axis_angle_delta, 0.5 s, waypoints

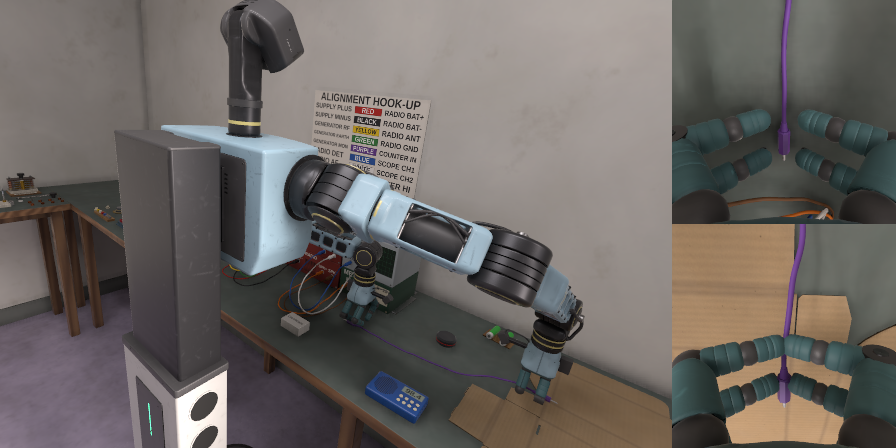R 395 -568 831, 0 0 -100, 100 4 0, 0, tips 19 -5 107, 19 6 107, -19 11 107, -19 -11 107. L 380 -119 797, 0 0 -100, -100 -7 0, 19, tips 19 17 109, 19 -17 109, -19 -17 109, -19 17 109. Base. Camera -399 -590 1403, 75 57 -32, 63 -77 10

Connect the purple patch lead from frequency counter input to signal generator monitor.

right position: 0.0 0.0 0.0; thumb: 0.0 0.7 -0.6; index: 0.0 -1.1 -1.0; middle: 0.0 -1.2 -0.9; ring: 0.0 1.3 -0.9
left position: 0.1 -0.5 -3.0; rotation: -0.42 -0.09 0.90 0.9; thumb: 0.0 0.1 0.0; index: 0.0 0.0 0.0; middle: 0.0 -0.1 0.0; ring: 0.0 0.1 0.0
base: 0.0 0.0 0.0
